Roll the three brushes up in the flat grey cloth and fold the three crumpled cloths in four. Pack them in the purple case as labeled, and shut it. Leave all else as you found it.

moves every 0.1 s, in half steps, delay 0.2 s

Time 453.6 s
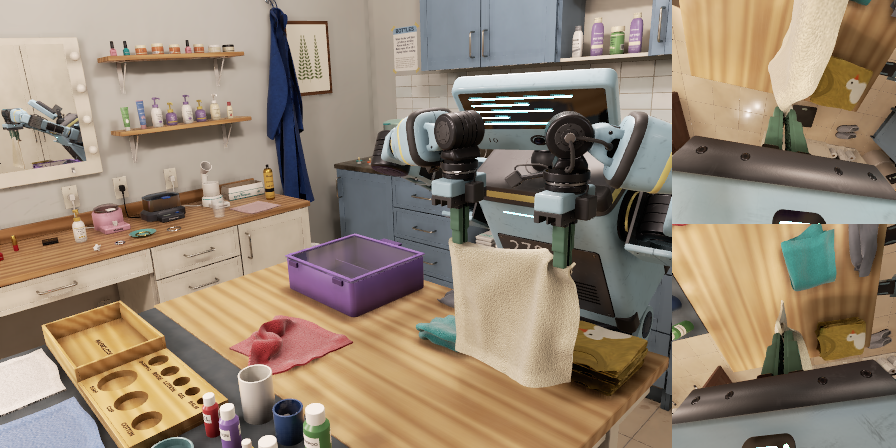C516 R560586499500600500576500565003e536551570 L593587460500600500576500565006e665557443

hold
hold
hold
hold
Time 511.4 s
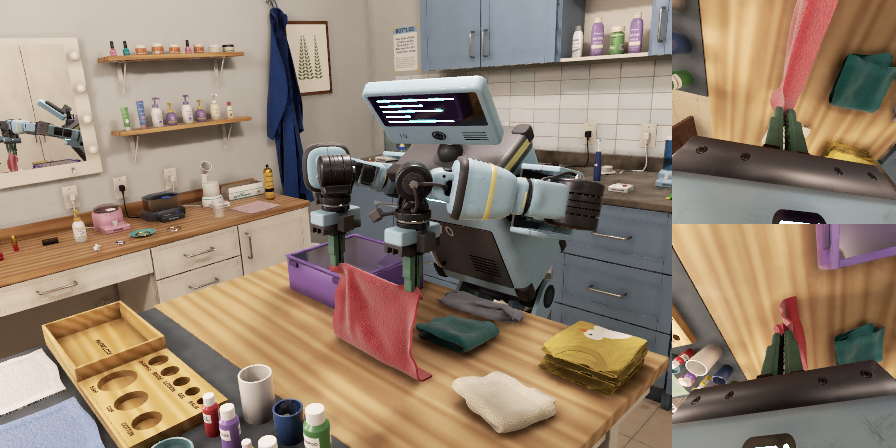C516 R497609538495600496576506564004e491562616 L534610494495600496576506564004e612570495

R468540473494500508500 L468540473495500506500e484518501
R468540473494500505500 L468538473494500508500
R468540473494500505500 L468540473494500508500
R470540474495500506500 L468540473495500506500
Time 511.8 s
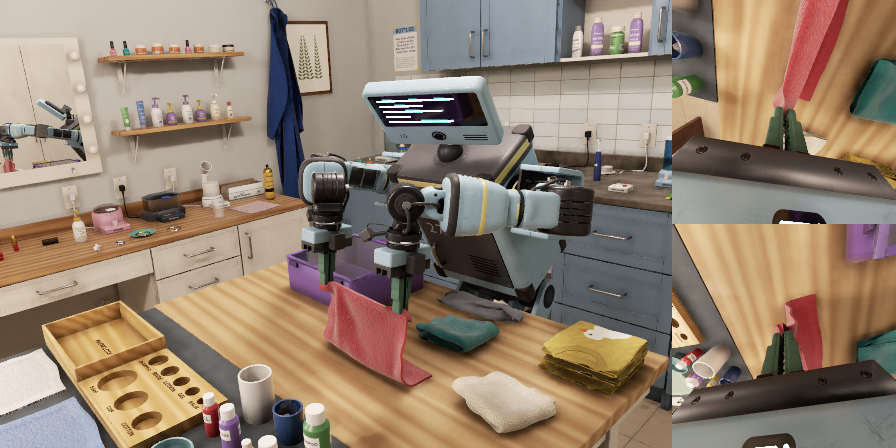C516 R490617532490599493576513564004e492567613 L527619488491599493576512564004e609573495

R471538475495500506500 L470538474494500505500
R475532480495500506500 L475532480494500505500
R481522485 L481524485
R491512493
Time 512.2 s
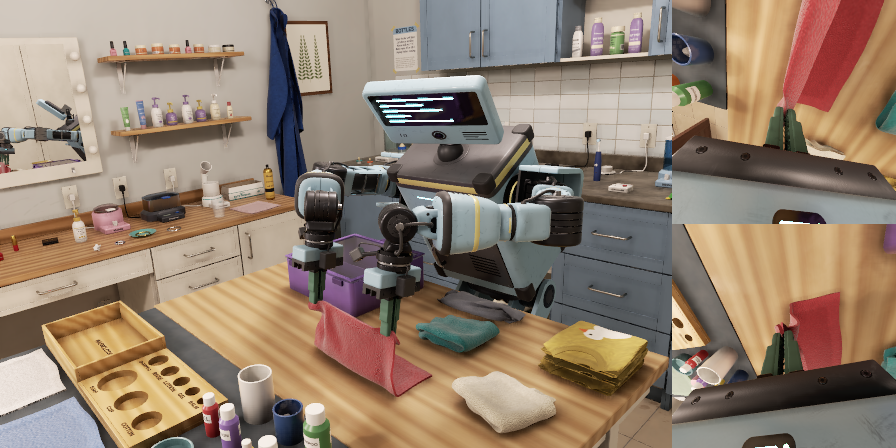C516 R483626526486598489575518564004e494573609 L520627482487598489575517563004e604577496

hold
L500500500499500502500
R500498500
R498498499499500502500
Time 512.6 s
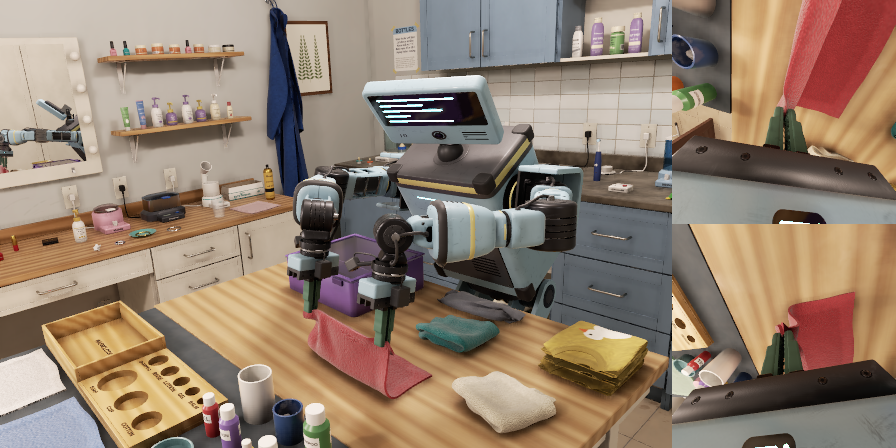C516 R481629524485598488575520563004e495576608 L518631480486598487575519563004e602579496

hold
R500500500
hold
R502502501
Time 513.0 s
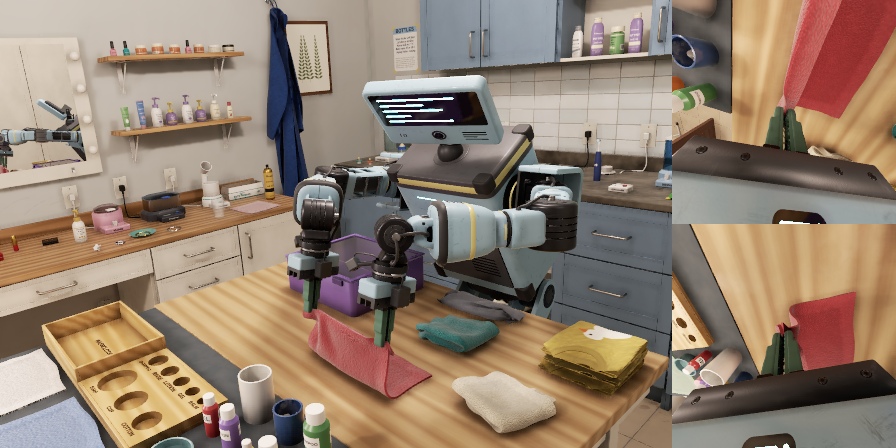C516 R481629524484598487575520563004e495575608 L518631480485598487575520563004e603579496

R505508504505500494500 L505506504505500496500
R509516507510502487500 L509514507511500489500
R516526512515502481500 L516526512515500481500
R522532517518500476500 L521530516518502476500
R528534522521500473500 L527534521521502476500
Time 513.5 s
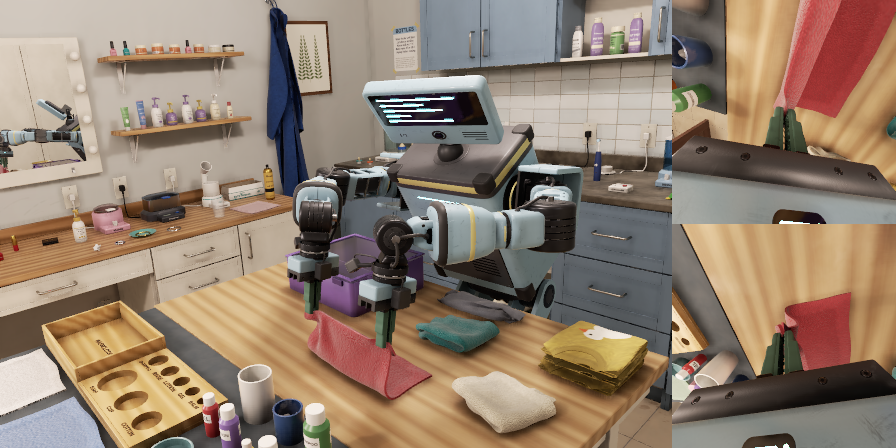C516 R482631525489599491576515564004e496577607 L519632481489599491576514564004e601580497

R532534524521502476500 L530534523521500476500
R535534527520502477500 L532534524518500476500
R534534529519500479500 L530534526517502478500
R532532527515500481500 L530534526515502481500e498510503
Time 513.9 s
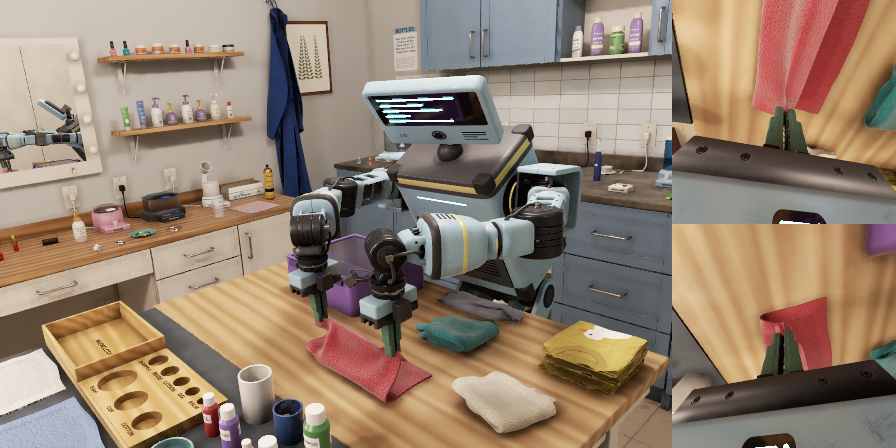C516 R487638529506600505577492563004e502584601 L524639485506600506577492564004e597584498

R532530527511500486500 L532532524512500484500e506510499
R526524522509500489500 L525524520509500489500
R519518517506500492500 L519518515506500492500
L509508507
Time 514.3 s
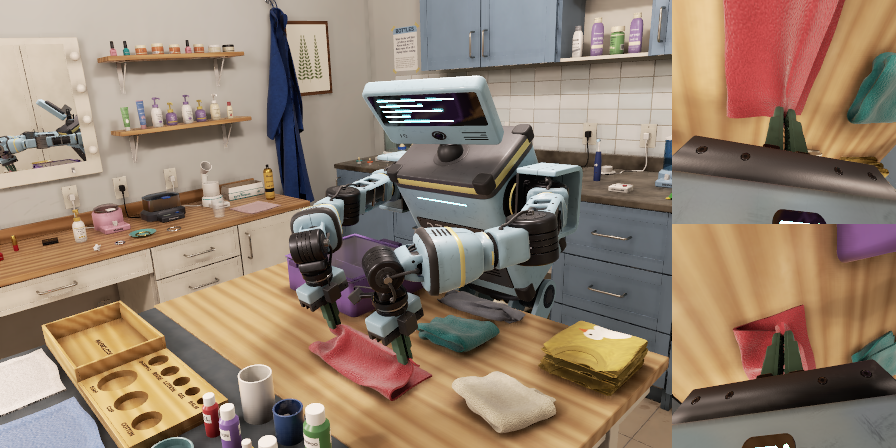C516 R494645535520597516575475562004e502589601 L531646491519597516575475561004e595587499

R503502502 L503502502
hold
hold
hold
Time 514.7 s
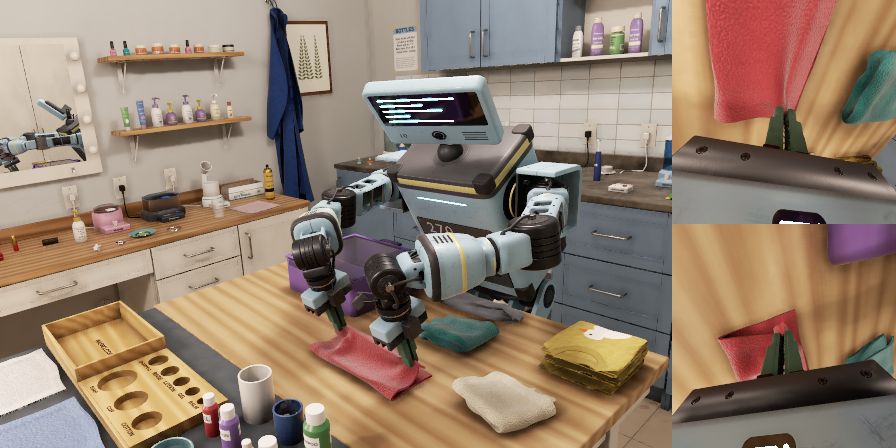C516 R497647537523596518574471561004e500590602 L533648493523596519574471561004e596588498

R497506500 L498508499499500502500
R494514498499500504500 L498516496498500503500
R494522495494500511500 L496522495494500508500
R494524495488500516500 L494524495489500514500
R492520497483500519500 L495520496483500519500
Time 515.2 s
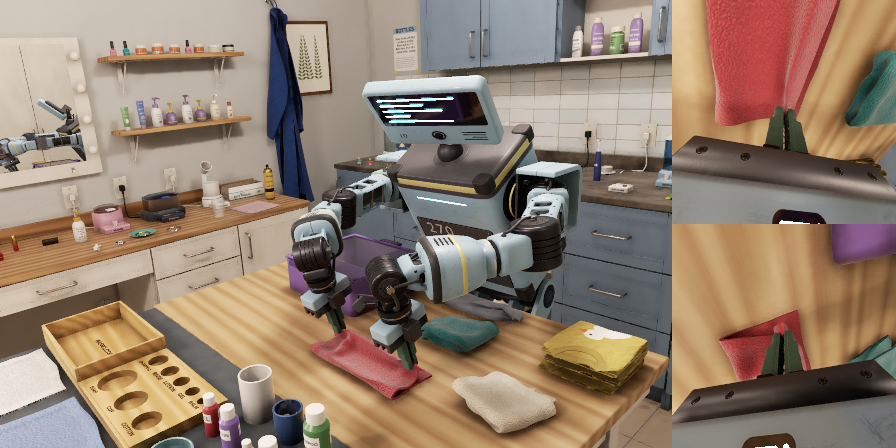C516 R496650536519597517575475561004e499591603 L533651492519597516575475561004e597589498

R494516498480500523500 L495516496479500524500
R497512498483500522500 L497512498483500522500
R498508499487500517500 L498508499487500517500
R498506499
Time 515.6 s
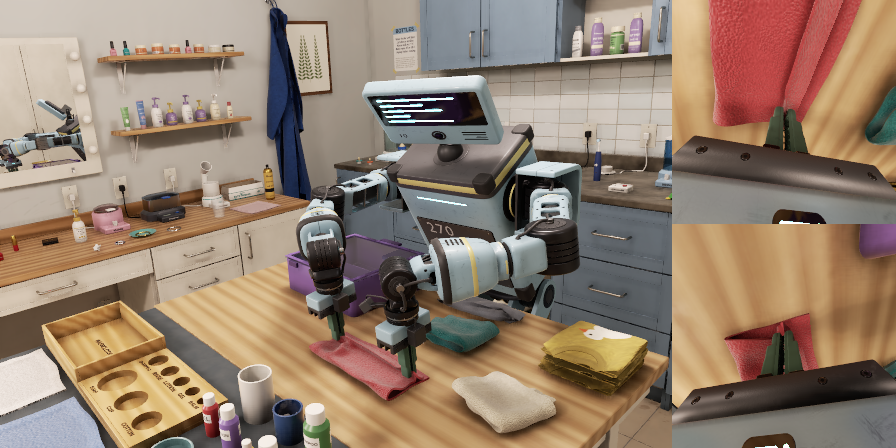C516 R495653536506600505577492563004e492590609 L532655492506600505577492563004e604590495

R498506499498500503500
hold
R498506499500500500500
hold
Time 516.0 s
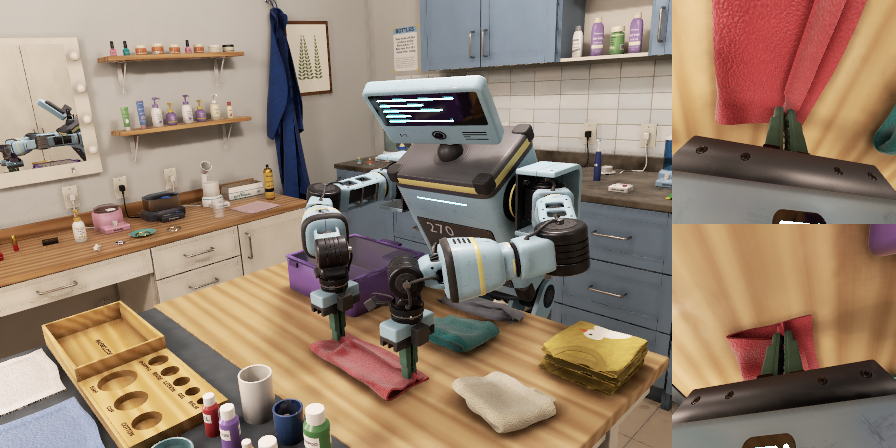C516 R495654536500600501577500564004e489588612 L532655492501600501577499563004e608590494

R498504499
R498502499
L500502497
hold
L498502499
R498502499
hold
R498502499500500500510 L500504500499500502510
R502502501 L502502501499500502509
R505502504500500500513 L505502504500500500511
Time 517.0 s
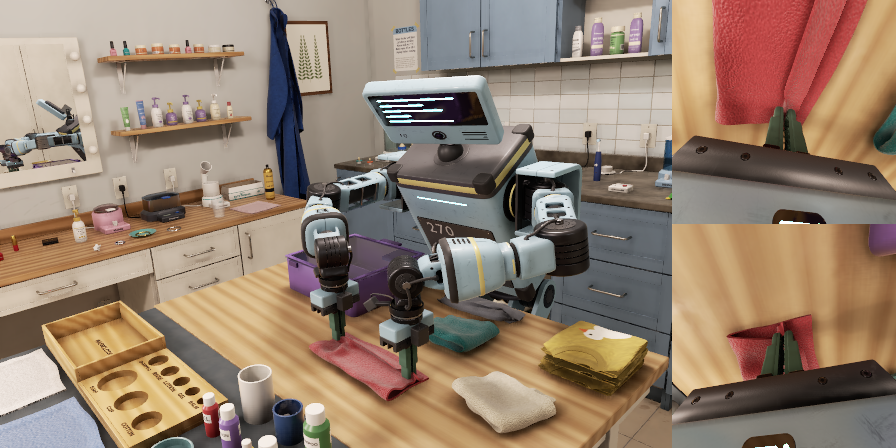C516 R495653536500600501577499564004e489588612 L531656492501600501577499563004e608590494

R506502505 L506500505
R505502504500500500507 L506500505500500500507
R506502505 L506500505
R505502506500500500507 L506500505500500500508
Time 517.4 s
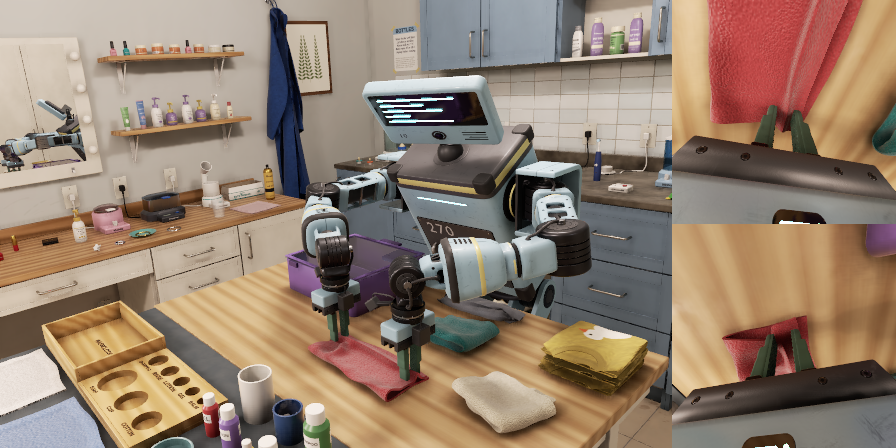C516 R496653536500600500577500564022e489588612 L532656492500600500577499563021e609590494

R505502506 L506502505
R504500505500500500508 L506502505500500500507
R506502505 L506502505
R505502504 L505502504
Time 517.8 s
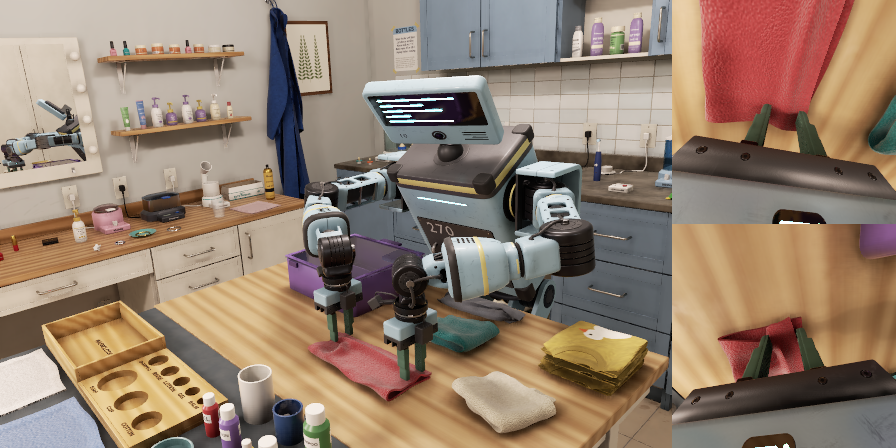C516 R497653537500600500577500564035e488587613 L534656493500600500577500564036e610590493

R505502504 L503502502
hold
hold
R500502500
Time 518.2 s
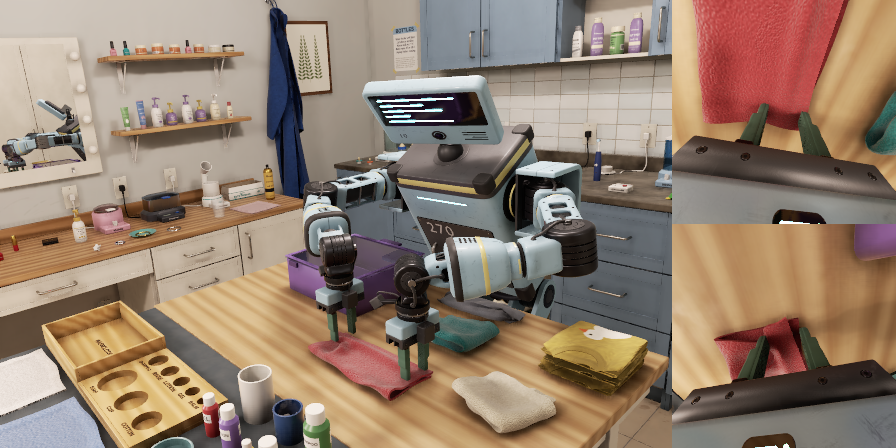C516 R498653538500600500577500564044e487587614 L535656494500600500577500563043e611590493

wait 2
R500492500 L500490500
R500480500 L500476500
R500466497 L498460499
R498456496 L497450498
R495448494 L492446497
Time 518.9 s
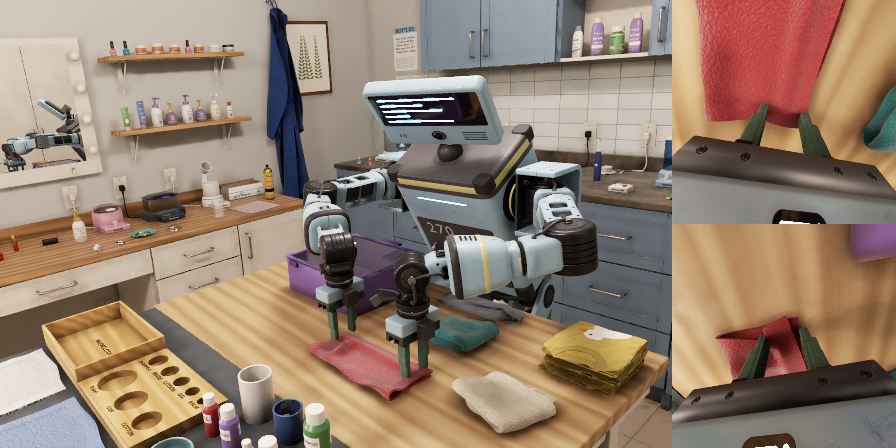C516 R498652538500600500577500564043e487586614 L535654494500600500577500563043e611590493

R492446491 L489446494500500500503
R491446488 L489446491
R491450488 L491450493
R492458491 L492458494e492476504
